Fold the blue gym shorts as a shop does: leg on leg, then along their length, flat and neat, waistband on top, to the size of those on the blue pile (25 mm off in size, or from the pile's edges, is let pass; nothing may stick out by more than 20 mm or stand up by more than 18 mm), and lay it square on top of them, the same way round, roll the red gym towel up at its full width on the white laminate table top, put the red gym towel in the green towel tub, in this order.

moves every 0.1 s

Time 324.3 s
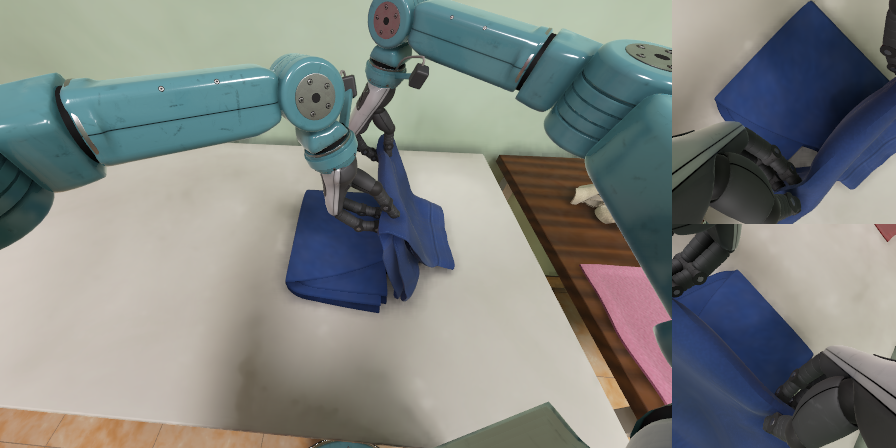C548 R526574367550586505414550507002t518539623i522557625m503556625e574527319 L522573323586551494551414496002t512462624i524447624m505443626e434525285 E484548

hold
hold
hold
hold
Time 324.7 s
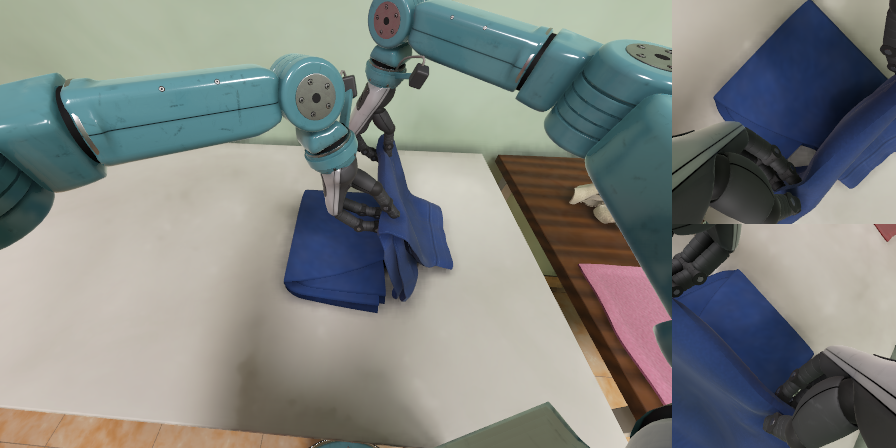C548 R526574367550586505414550507002t518539623i522557625m503556625e574527319 L522573323586551494551414496002t512462624i524447624m505443626e434525285 E484548

hold
hold
L500500500
R499500500 L499500500
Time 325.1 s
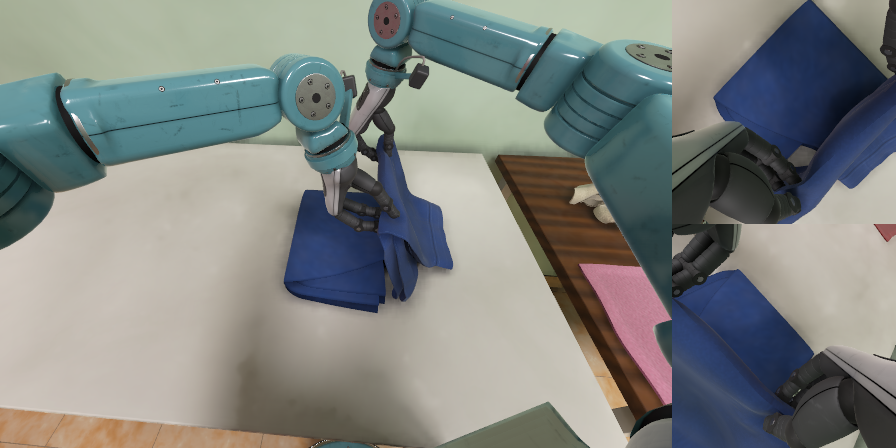C548 R526574367550586505414550507002t518539623i522557625m503556625e574527319 L522573323586551494551414496002t512462624i524447624m505443626e434525285 E484548

R497500500 L497500500
R494501501 L493501501
R490501501501499500500 L490502501
R487502501 L487502501500500501500
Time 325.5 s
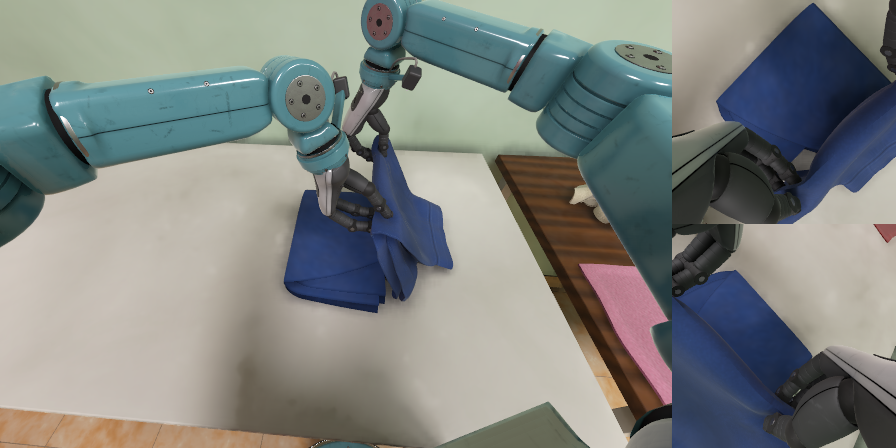C548 R522574367550586506414550507002t518539623i522557625m503556625e572527319 L519574324586551494551414496002t512462624i524447624m505443626e432525285 E484548

R484503502 L485503501
R483504502501499500500 L484503502
R483504502502499500500 L483504502
R484504501 L483505501499501501500
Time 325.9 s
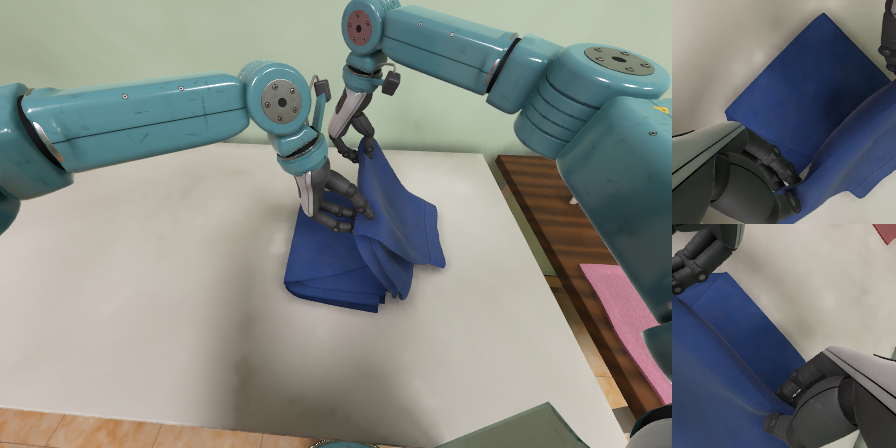C548 R516576368550586507414550507002t518539623i522557625m503556625e566528320 L512575324585552494552415496002t512462624i524447624m505443626e427526284 E484548

R484505501 L483505501
R484505501501499500500 L484505501
R484505502502499500500 L484506501
R484506501502499500500 L484506501500500501500
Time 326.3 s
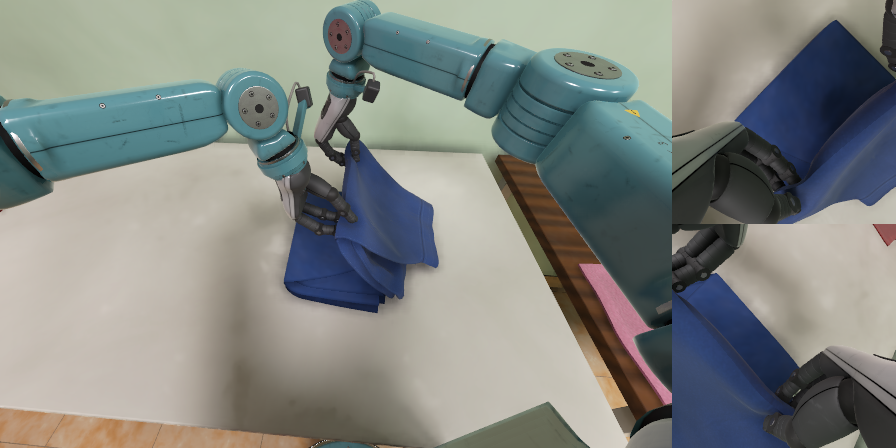C548 R509578369550586509414550507002t518539623i522557625m503556625e560529320 L505578325585553493553415496002t512462624i524447624m505443626e422528282 E484548

R485507501502499500500 L485507501
R485508501502499501500 L485508501
R485509501502499501500 L485509501
R485509501502499501500 L485508501500500501500m500513494e490500496
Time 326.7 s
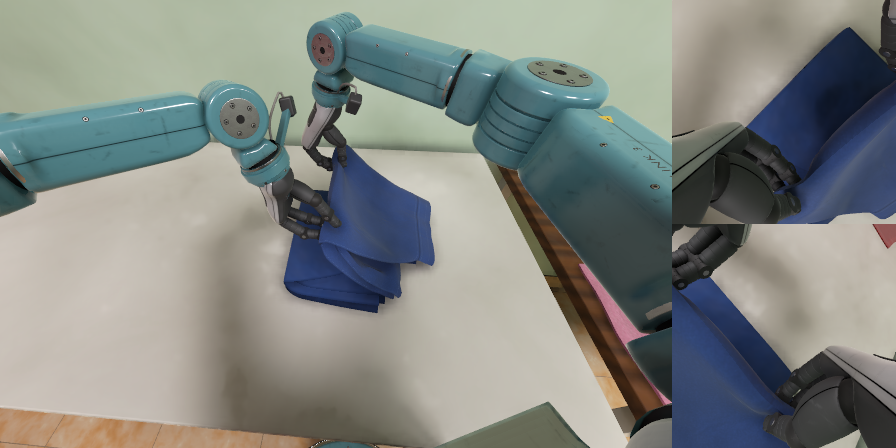C548 R502582369549586512413549507002t518539623i522557625m503556625e555531320 L499581325584554493554416496002t512462624i524447624m505443626e417530281 E484548

R487508501502499500500 L487508501
R490507501 L490506501
R492505501501499500500 L492505501
R495503500 L495503500
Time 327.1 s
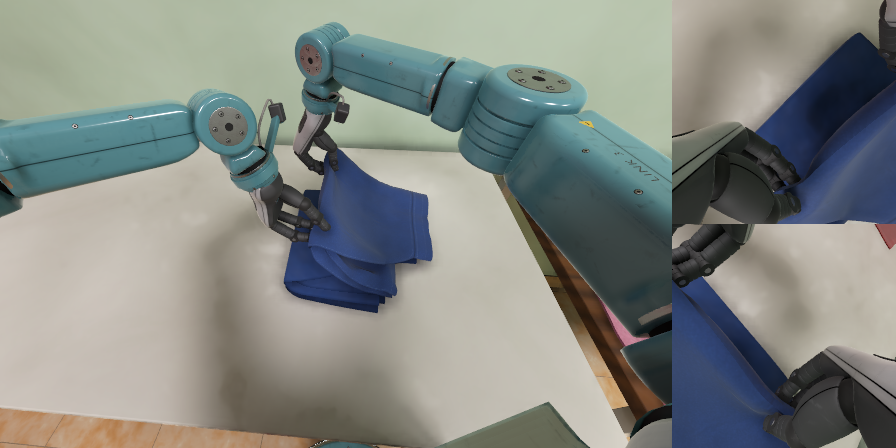C548 R498584370549586514413549507002t518539623i522557625m503556625e550533320 L495584326584554493554416496002t512462624i524447624m505443626e414530280 E484548

R498501500 L498502500
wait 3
R500500500
hold
hold
R498500501 L499500500
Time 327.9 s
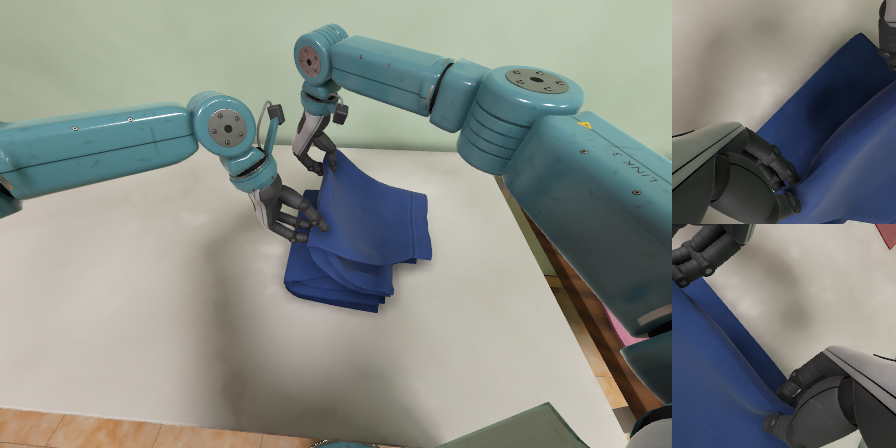C548 R498584370549586514413549507002t518539623i522557625m503556625e550533320 L494584326584554493554416496002t512462624i524447624m505443626e414530280 E484548

R496501501500499501500 L497500500
R493502502 L495502501500499501500
R491503503501499500500 L494503502
R488504503501498500500 L492504503499499501500
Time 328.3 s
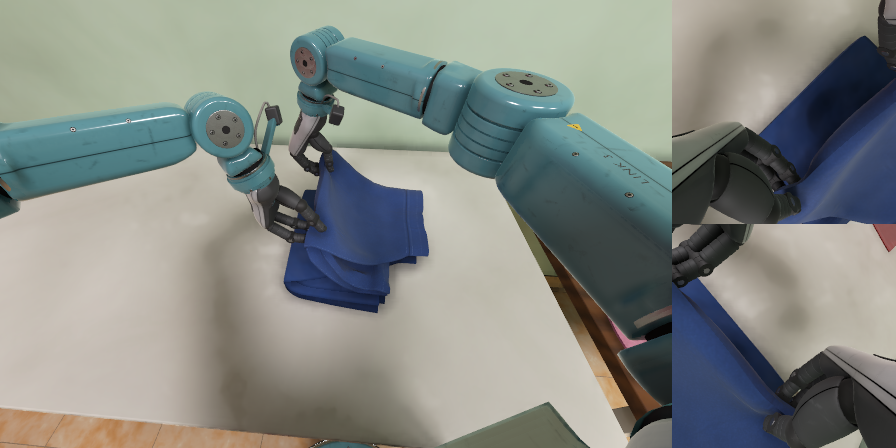C548 R495585370548586514413548506002t518539623i522557625m503556625e547533319 L493585326583555494555417496002t512462624i524447624m505443626e413530280 E484548

R488505503501498501500 L491505502499499502500
R488506503501498501500 L492506502499499502500
R489507503501498500500 L492507502
R489508502501498500500 L491508501499500501500
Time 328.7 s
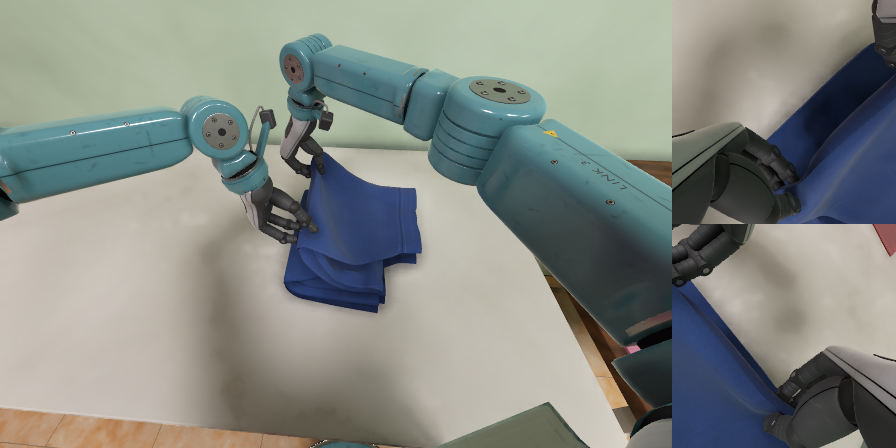C548 R491588372547586516412547504002t518539623i522557625m503556625e540535318 L489587328582557494557418498002t512462624i524447624m505443626e412531279 E484548

R489509501501498501500 L491508501
R491510501501499501500 L492509501500500501500
R492511502501500501500 L493511501
R492512501501499501500 L493511501500500501500
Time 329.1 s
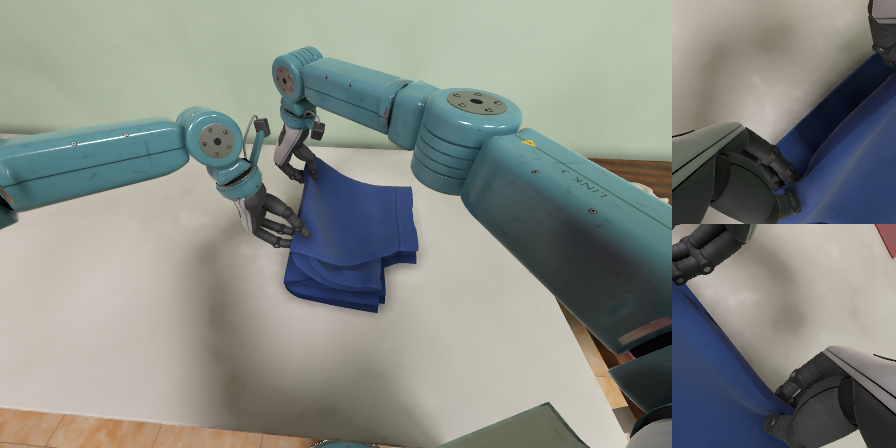C548 R486592372546587518412546503002t518540623i522557625m503556625e535537316 L486592328581558494558419499002t512462624i524447625m505443626e411533279 E484548

R493512501501499501500 L493512501500500501500
R495512501502500501500 L494512500
R497513500 L495511500501500501500
R499514500501500501500 L496511499501500502500
